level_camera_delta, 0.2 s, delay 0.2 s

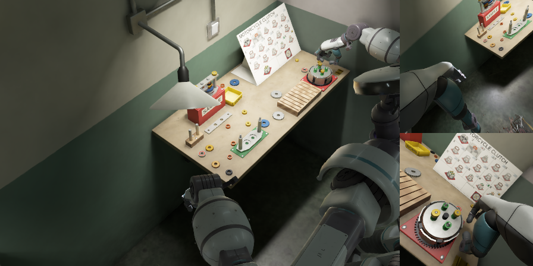R 604 1359 1750, 1 100 2, -82 0 57, 14, tips 24 34 134, 27 83 135, 9 55 88. L -58 1193 723, 15 97 -20, 58 -25 -78, 119, tips 22 14 152, 30 -130 154, 6 -130 154. Base. Camera 1428, -5 73 68, 100 6 0

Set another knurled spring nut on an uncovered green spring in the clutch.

R494531575507542492504t500497500i499504500m500500504 L500500501 B500500500
